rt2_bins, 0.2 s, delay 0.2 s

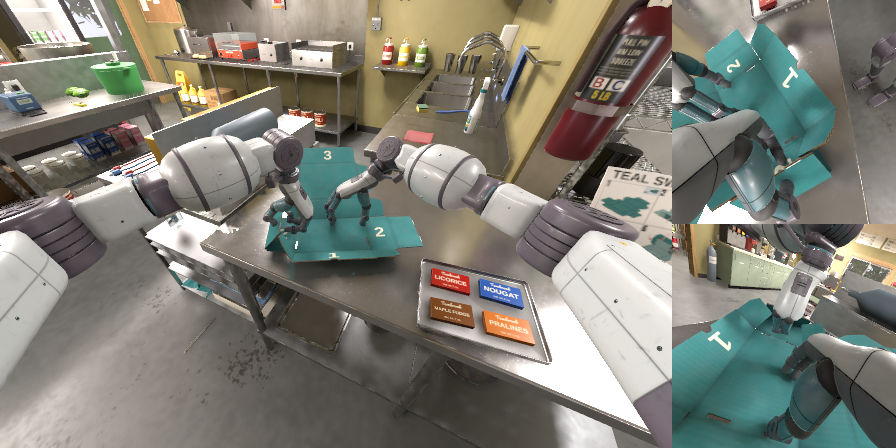R 808 -39 24, -19 7 -98, 4 100 6, 78, tips 20 9 154, 30 109 155, 6 106 155. L 744 163 44, -3 57 -82, -6 82 57, 17, tips 24 -23 135, 28 -68 136, 9 -55 93. Base. Head 0 42. Camera 201 1 550, 74 0 -67, 0 -100 0

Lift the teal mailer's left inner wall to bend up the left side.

0 128 128 128 128 128 128 86 129 127 128 128 128 128 128 129 127 128 129 129 128 128 128 239 128 126 127 128 130 128 128 127 127 128 128 128 128 128
